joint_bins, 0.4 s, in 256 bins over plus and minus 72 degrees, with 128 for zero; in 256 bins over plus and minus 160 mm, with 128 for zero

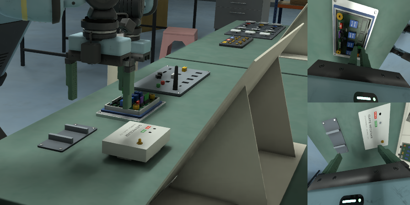R joints 133 39 -96 78 -83 92 -54, 610 -268 114, 1 0 -100, 100 5 1, 109. L joints 133 15 -103 91 -80 79 -13, 514 23 54, 0 -1 -100, -100 -5 0, 10. Torso joints 328. Base. Camera 1104 -1095 412, -39 87 -30, 90 43 5

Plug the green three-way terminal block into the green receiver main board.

128 128 128 128 128 128 128 254 127 128 127 128 127 127 128 0 128 128 128 128
